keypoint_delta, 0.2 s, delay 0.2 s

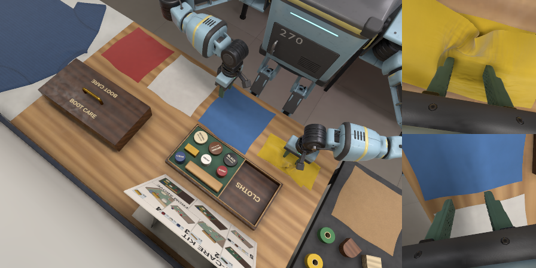R 148 843 585, 0 100 -1, -61 -1 -79, 45. L 429 955 340, 2 100 -1, -81 2 58, 44. Base. Camera 969, 5 91 42, 100 -6 0

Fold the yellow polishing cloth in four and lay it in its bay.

R500500500 L501501500490500506507500493 B500500500
